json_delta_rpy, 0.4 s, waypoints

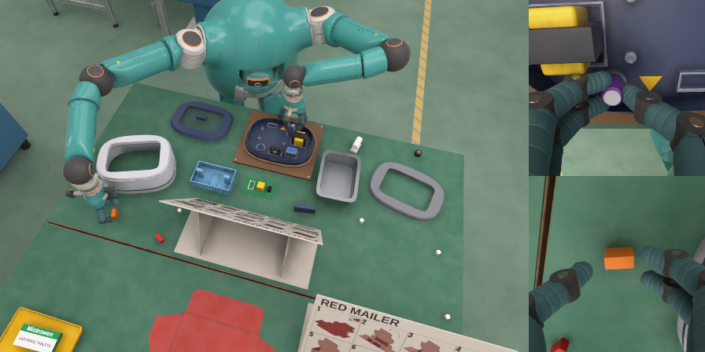R 525 -582 47, 0 0 -100, -99 15 0, 40, tips 0 -29 145, 12 27 147, -12 28 146. L 338 67 46, 1 4 -100, -57 -82 -4, 7, tips 0 12 146, 12 -12 146, -12 -13 147. Base. Camera 1138 -245 1100, -50 13 -86, 25 97 0

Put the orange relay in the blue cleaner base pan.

{"right": {"position": {"x": -1.0, "y": 0.7, "z": -18.2}, "rotation": {"roll": 0.0, "pitch": 0.0, "yaw": -0.1}, "grip": 0.15, "thumb": {"thumb_x": 0.0, "thumb_y": 10.8, "thumb_z": 0.0}, "index": {"index_x": 0.0, "index_y": -10.5, "index_z": -0.9}, "middle": {"middle_x": 0.0, "middle_y": -10.6, "middle_z": 0.1}}, "left": {"position": {"x": -0.1, "y": -0.2, "z": 2.2}, "rotation": {"roll": -0.5, "pitch": 0.4, "yaw": 0.0}, "grip": 0.13, "thumb": {"thumb_x": 0.0, "thumb_y": 4.9, "thumb_z": 0.3}, "index": {"index_x": 0.0, "index_y": -5.3, "index_z": 0.2}, "middle": {"middle_x": 0.0, "middle_y": -5.4, "middle_z": 0.0}}, "base": {"forward": -0.6, "left": -0.4, "turn_left": 0.0}}
